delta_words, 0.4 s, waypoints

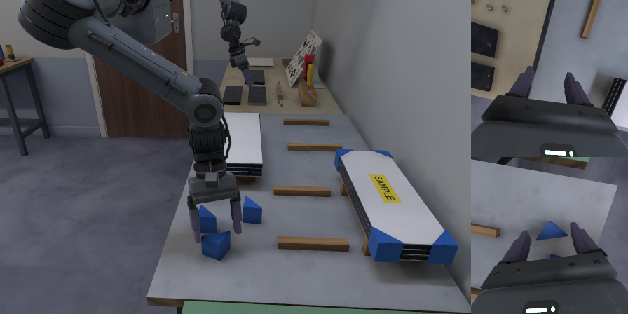R -38 490 591, 10 94 -33, -96 0 -30, 79. L 60 396 1464, 38 93 2, 6 -1 -100, 62. Base. Camera 554, 0 46 89, 100 0 0

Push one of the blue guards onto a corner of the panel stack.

R right 1 down 27 near 5 cw 1 L left 1 away 1 B500500500
